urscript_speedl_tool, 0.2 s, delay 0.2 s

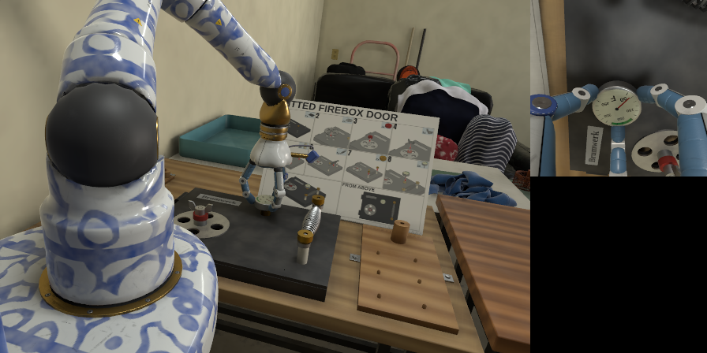R 36 356 788, 0 100 1, -58 1 -81, 49, tips 0 -33 146, 26 16 146, -29 16 146. Camera 414, 3 35 93, 100 -9 0

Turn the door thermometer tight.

speedl(in_tool([0.000, 0.000, 0.003, 0.00, 0.00, -0.10]), a=5)
rq_move(163)
set_thumb([0.000, -0.026, 0.005])
set_index([0.025, 0.015, 0.005])
set_middle([-0.032, 0.026, 0.006])
